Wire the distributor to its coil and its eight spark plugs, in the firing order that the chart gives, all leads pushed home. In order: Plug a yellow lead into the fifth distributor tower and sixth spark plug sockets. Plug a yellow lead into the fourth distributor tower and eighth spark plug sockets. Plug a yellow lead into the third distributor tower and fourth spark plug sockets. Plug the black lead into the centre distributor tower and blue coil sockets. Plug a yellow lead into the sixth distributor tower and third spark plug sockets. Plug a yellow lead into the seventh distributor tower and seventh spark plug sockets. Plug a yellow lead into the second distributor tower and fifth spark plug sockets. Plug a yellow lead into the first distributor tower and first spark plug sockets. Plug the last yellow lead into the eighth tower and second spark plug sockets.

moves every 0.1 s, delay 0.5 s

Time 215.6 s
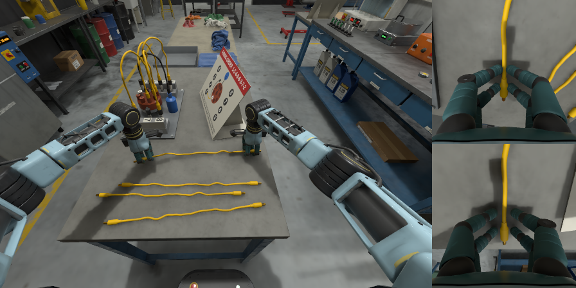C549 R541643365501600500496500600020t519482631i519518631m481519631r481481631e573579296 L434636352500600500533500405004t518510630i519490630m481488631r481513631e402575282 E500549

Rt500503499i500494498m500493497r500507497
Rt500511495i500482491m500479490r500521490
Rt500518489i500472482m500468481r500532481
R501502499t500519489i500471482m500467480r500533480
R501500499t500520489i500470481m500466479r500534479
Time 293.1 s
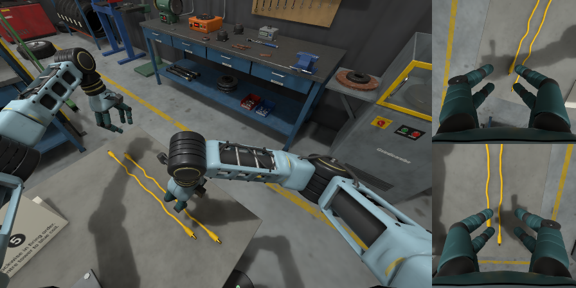C549 R483612301484598513561500579033t518475631i519525631m481525631r481475631e564582295 L417602363516598493464500407034t518525631i519475632m481475631r481525631e407559291 E500549

R492508483496501495500e485489505 L466520492503511505500
R488512477495502493500e480486506 L452529489504515507500
R488515476494502492500e479487504 L450532488504516507500
R490520477494502492500e479495500 L454536488504516508500
R492525479494501493500 L460539489504514508500
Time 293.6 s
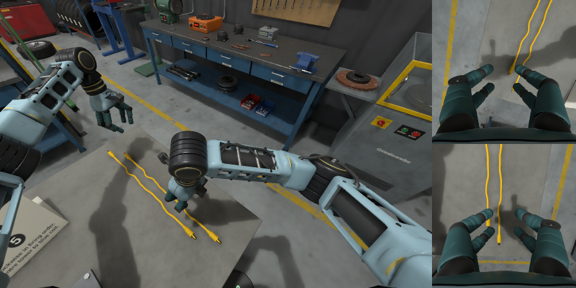C549 R483612301484598513561500579033t518475631i519525631m481525631r481475631e564582295 L418602364516598493464500407034t518525631i519475632m481475631r481525631e407559291 E500549

R495529484495501495500 L472539492504511506500
R498529490496501496500 L483535494503508504500
R500521495 L493523496502504503500
R501510498
hold
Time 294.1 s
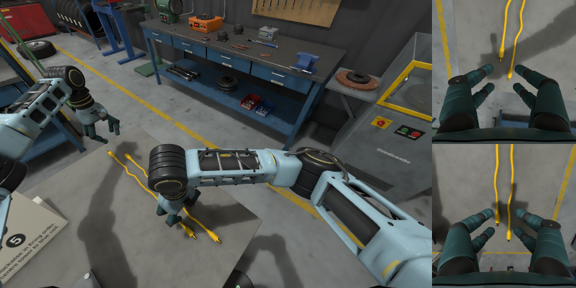C549 R479618293495600506563499578033t518475631i519525631m481525631r481475631e557578297 L400614360506600496446501416034t518525631i519475632m481475631r481525631e401562285 E500549

hold
R503515497t500505500i500495500m500495500r500505500 L507511497501501500500t500495500i500506500m500505500r500494500
R504528496499500500500 L513522495501502500500
R504527496t500505500 L512527495t500495500m500505500
R503515498t500503499i500496499m500496499r500504499 L507523497t500496499i500506498m500506498r500494498
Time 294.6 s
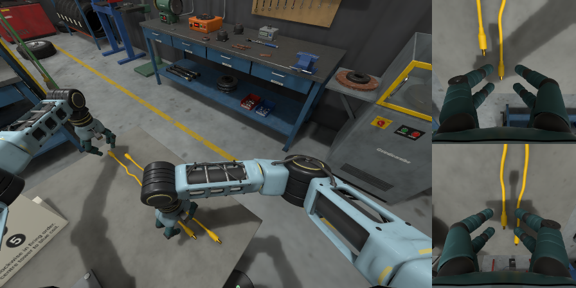C549 R477628288501600500564499577033t518475631i519525631m481525631r481475631e553582294 L391628358500600500436500423034t518525631i519475632m481475631r481525631e398567282 E500549

R502513499t500509497i500486496m500486496r500514496 L503520498t500491497i500514495m500513495r500487495
R501518499t500503499i500495499m500495499r500505499 L501518499t500499500i500500499m500501500r500501500
R501520499t500507498i500489496m500489496r500511496 L501517498t500502501i500497501r500503501
R501517499t500496502i500506502m500506502r500494502 L501514498
R501511499 L501509499
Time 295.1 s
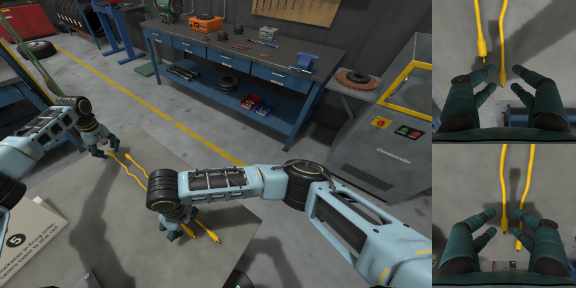C549 R478635288501600499564500577025t518480631i519521631m481521631r481479631e554585293 L394634357500600501435500424024t518520631i519480632m481479631r481520631e398570281 E500549

R501508499m500508503r500491503 L501505499
Rt500497501m500506502r500494502
Rt500503501i500498501m500498501r500502501 Lt500496500i500504500m500504500r500496500
hold
Rm500497501r500503501 Lm500504500
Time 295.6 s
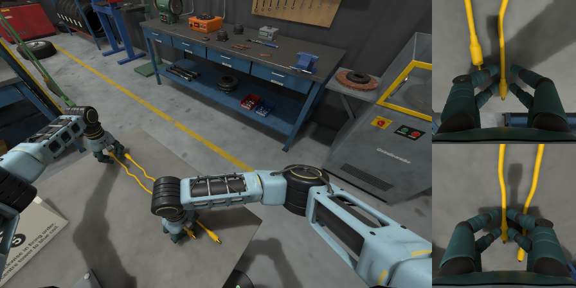C549 R478642288501600499564500577008t518486629i519511628m481512628r481488628e554587292 L394643357500600501435500424019t518518631i519483630m481483630r481518630e400573281 E500549

Rt500504500i500496500m500496500r500504500 Lt500496500i500504500m500504500r500496500
Rm500495500r500505500 L501505500500500501500t500496500i500504500m500504500r500496500
Rr500504500 Li500504500r500499500
Rt500499500i500501500m500499500r500501500 L500505499t500494497i500512495m500513495r500487495
Rt500508496i500487494m500486494r500514494 Lt500486492i500524487m500526486r500474486
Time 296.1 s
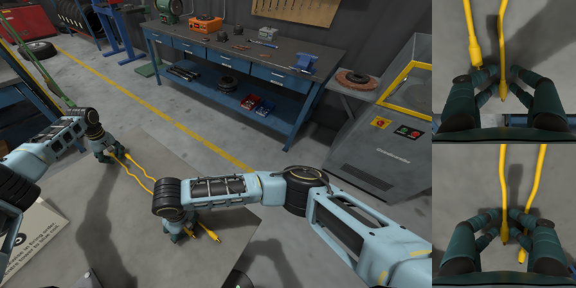C549 R478643288500600499564500577015t518485630i519516630m481517630r481484630e554588292 L394643358500600501435500424019t518518631i519483631m481483631r481517631e401573283 E500549

Rt500516492i500476487m500474487r500526486 Lt500479488i500532479m500535478r500464478
Rt500519490i500471483m500469483r500531482 L500504499
R501503500t500521489i500469481m500467481r500533480 L500502499
R501499500e501497503 L500498499m500534478
R501492500e501494504 L500491499e496493499
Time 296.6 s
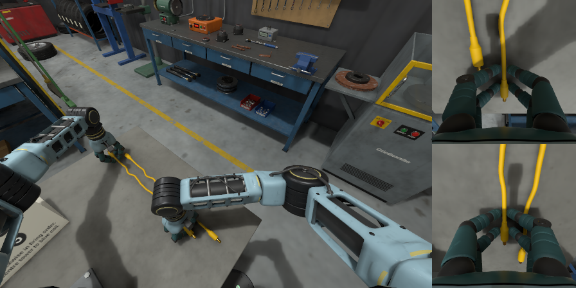C549 R477643288500600499564500577007t518489631i519512631m481516631r481486631e553588292 L394643358499600501435500424008t518512630i519487631m481486631r481515631e401573283 E500549

R501482500i500470481m500468481 L500481499
R501479498t500520489m500469481r500531481 L501478498
R502486497i500471482m500469482 L502484497
Rr500530482
Rt500519490i500472483m500470483
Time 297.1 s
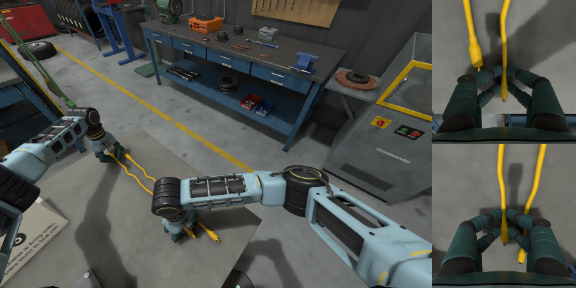C549 R478643288500600499564500577003t518490630i519510629m481513630r481488630e554587292 L394643358499600501435500424003t518511629i519491629m481488630r481513630e400573283 E500549

hold
hold
R501499499
hold
hold
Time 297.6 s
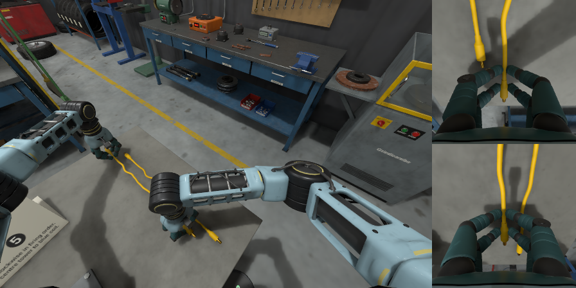C549 R478637288500600499564500577003t518490630i519510629m481513630r481488630e554585293 L394637357499600501435500424003t518511629i519491629m481488630r481513630e398570281 E500549

hold
hold
hold
hold
hold
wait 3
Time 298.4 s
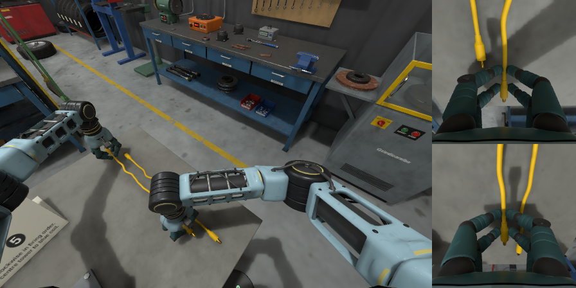C549 R478637288501600499564500577004t518490630i519510629m481513630r481488630e554585293 L394637357499600501435500424003t518511629i519491629m481488630r481513630e398570281 E500549

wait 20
R503487501501501502500 L506485499499498499500
R506475505503503503500 L512472501498496497500
R513465512505506506500 L524460503496492494500
R519463519507508508500 L536457505494489491500
R525465525509509509500 L546458506493487489500
R528468528509510509500 L550460508493486489500
R531471529510510508500e540488503 L551463509493485488500
R533472530510511508500e542487500 L551464510493485488500
R536471529509511507500 L551464511494485488500
R539470528509511506500 L551463512495486489500
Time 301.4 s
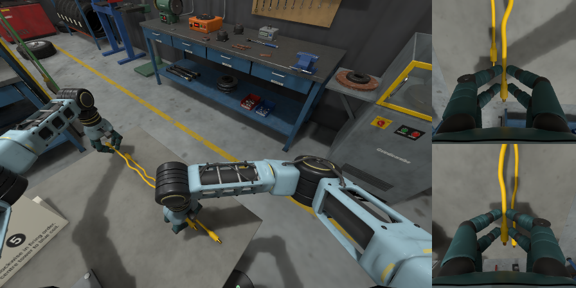C549 R482627292494600505568501573004t518490630i519510629m481513630r481488630e561582295 L402626358505600497442501419003t518511629i519491629m481488630r481513630e400567283 E500549

R540469527508511505500 L551462513497486489500
R540468527508510505500 L550462513498486490500
R539468525507510504500 L549462512498487491500
R537469524507509503500 L549461511498488491500
R534471522506509503500r500530483 L550461510499489492500
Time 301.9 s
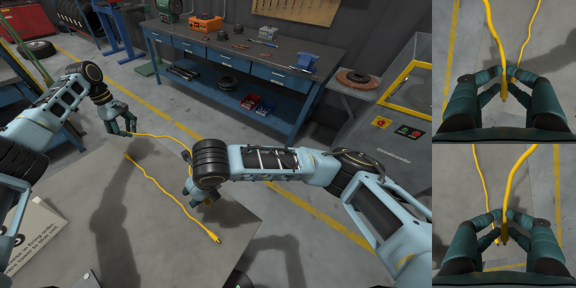C549 R493615303484597519578500563003t518490630i519510629m481513630r481488630e578577295 L421611362523597490459500409003t518511629i519491629m481488630r481513630e409562292 E500549

R530473521506509503500 L550462509500489492500
R526475519506508502500e519486492 L551463507500490493500e521483507
R523477518506507502500m500471483 L552463506500490493500
R520478518506506502500 L552464504500491493500
R519478517506506502500i500473484 L553464503500491492500
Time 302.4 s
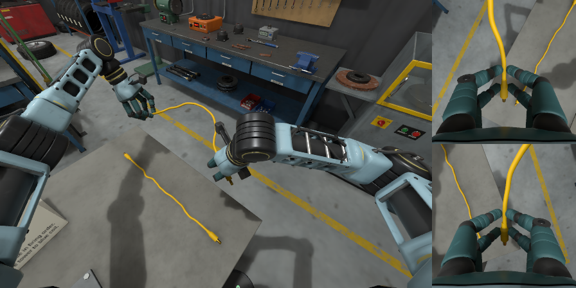C549 R511599317480592534587501549003t518490630i519510629m481513630r481488630e595572291 L445592369540591492481500402003t518511629i519491629m481488630r481513630e420556298 E500549

R519478517506506502500m500471484r500529483 L553465503501491492500
R520477517507507502500 L553465502501491493500
R523475517507508502500 L552465501501491493500
R527472518507509502500 L552465501501491493500
R532468518507510502500 L551465501501490492500
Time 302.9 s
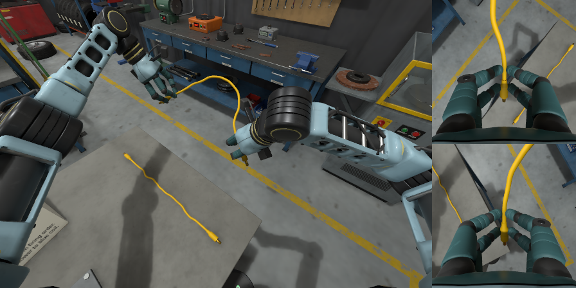C549 R523589326481587545592501538003t518490630i519510629m481513630r481488630e603567287 L468576373550586498497500400003t518511629i519491629m481488630r481513630e429549301 E500549

R537464518507510501500m500472484 L548467501502490492500
R542461517507511501500 L540471501502490493500
R544460515507512501500t500518490 L532475501502491493500
R546461514507512500500e515484485 L525479501502492494500
R546461513506512500500 L520481501502492494500
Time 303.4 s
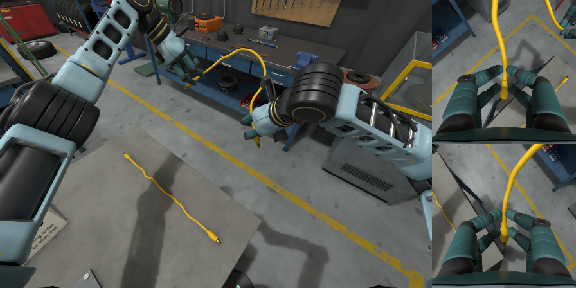C549 R533578334484582555596501528003t518490630i519510629m481513630r481488630e608563283 L492561375559580506511500401003t518511629i519491629m481488630r481513630e440543302 E500549

R547461512506512500500 L516483501502492495500
R547461512505512500500t500519490m500471484 L515484501502492495500
R547461512506512499500 L514484501503492495500
R547461512506512499500 L515484501503492494500
R546460513506513499500 L516482502503492494500
